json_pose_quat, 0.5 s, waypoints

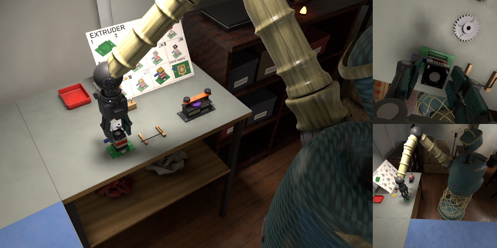R 713 -285 89, 0 0 -100, -65 -76 0, 53. Base. Camera 293 447 895, 17 -71 -68, -97 -26 2
{"arm": {"position": [0.713, -0.285, 0.089], "rotation": [0.000, 0.938, -0.347, 0.000], "gripper": 0.053}, "base": [0.000, 0.000, 0.000]}

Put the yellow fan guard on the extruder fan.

{"arm": {"position": [0.713, -0.286, 0.110], "rotation": [0.001, 0.938, -0.347, 0.001]}}
